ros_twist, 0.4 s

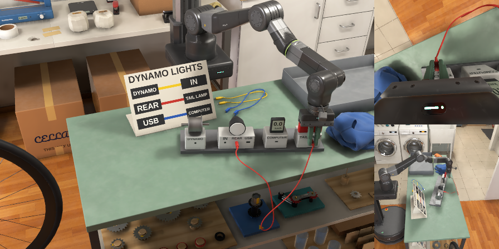R 831 145 74, 13 -4 -99, -31 -95 0, 11. Base. Camera 1861 -657 1041, -77 25 -59, 32 95 -1

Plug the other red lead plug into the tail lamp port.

twist: {linear: {x: -0.010, y: 0.005, z: -0.037}, angular: {x: 0.00, y: 0.00, z: 0.00}}
gripper: {position: 0.000}
cmd_vel: {linear: {x: 0.000, y: 0.000}, angular: {z: 0.000}}
